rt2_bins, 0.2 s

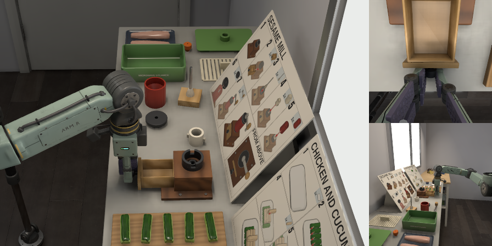R 680 4 34, 0 -1 -100, 49 -87 1, 15. Base. Camera 1185 -740 1006, -32 67 -67, 89 45 2

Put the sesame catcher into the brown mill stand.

0 139 134 128 128 128 128 255 128 128 128
